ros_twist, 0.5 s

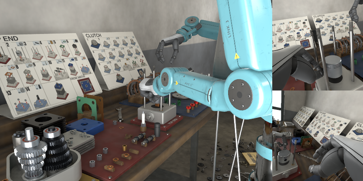R 516 -29 210, -32 39 -86, 52 84 19, 21, tips 15 29 125, 21 65 125, 4 65 125. L 395 148 89, 45 -44 -78, -88 -36 -30, 0, tips 15 -42 122, 17 -53 125, 7 -44 70. Base. Camera -312 704 340, 80 -55 -23, -57 -82 -1

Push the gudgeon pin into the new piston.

right_twist: {linear: {x: 0.000, y: 0.000, z: 0.000}, angular: {x: 0.00, y: 0.00, z: 0.00}}
right_gripper: {position: 0.021}
right_thumb: {thumb_x: 0.000, thumb_y: 0.000, thumb_z: 0.000}
right_index: {index_x: 0.000, index_y: 0.000, index_z: 0.000}
right_middle: {middle_x: 0.000, middle_y: 0.000, middle_z: 0.000}
left_twist: {linear: {x: -0.002, y: 0.005, z: 0.000}, angular: {x: 0.00, y: 0.00, z: 0.00}}
left_gripper: {position: 0.000}
left_thumb: {thumb_x: -0.004, thumb_y: 0.016, thumb_z: 0.010}
left_index: {index_x: -0.004, index_y: -0.024, index_z: 0.010}
left_middle: {middle_x: 0.000, middle_y: 0.000, middle_z: 0.012}
cmd_vel: {linear: {x: 0.000, y: 0.000}, angular: {z: 0.000}}
